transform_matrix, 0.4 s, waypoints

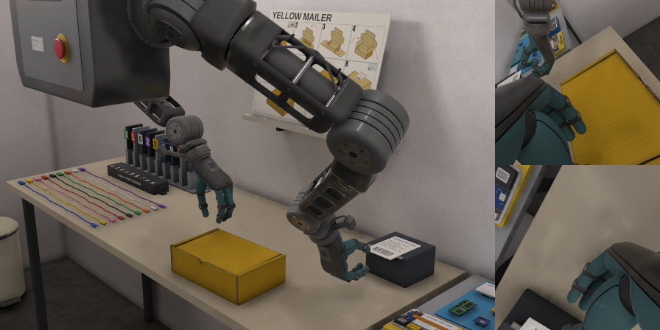R 484 -242 839, 96 -2 -27, -27 2 -96, 25, tips 15 27 125, 24 67 125, 6 67 125, -10 40 66. L 327 99 887, 0 0 -100, -16 99 0, 36, tips 15 -22 124, 24 -72 125, 6 -73 125, -10 -40 66. Base. Camera -525 -1048 1440, 62 73 -29, 76 -65 -1
right matrix: -0.019 -0.268 0.963 0.484 -1.000 0.016 -0.016 -0.242 -0.011 -0.963 -0.269 0.839; gripper: 0.025; thumb: 0.015 0.027 0.125; index: 0.024 0.067 0.125; middle: 0.006 0.067 0.125; ring: -0.010 0.040 0.066
left matrix: -0.986 -0.165 0.000 0.327 -0.165 0.986 0.002 0.099 -0.001 0.002 -1.000 0.887; gripper: 0.036; thumb: 0.015 -0.022 0.124; index: 0.024 -0.072 0.125; middle: 0.006 -0.073 0.125; ring: -0.010 -0.040 0.066
base: 0.000 0.000 0.000

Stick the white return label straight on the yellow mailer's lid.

right matrix: -0.028 -0.267 0.963 0.540 -1.000 0.018 -0.024 -0.241 -0.010 -0.964 -0.267 0.835; ring: -0.010 0.040 0.067
left matrix: -0.986 -0.166 -0.001 0.327 -0.166 0.986 0.002 0.099 0.001 0.003 -1.000 0.887; thumb: 0.015 -0.021 0.124; ring: -0.010 -0.041 0.066
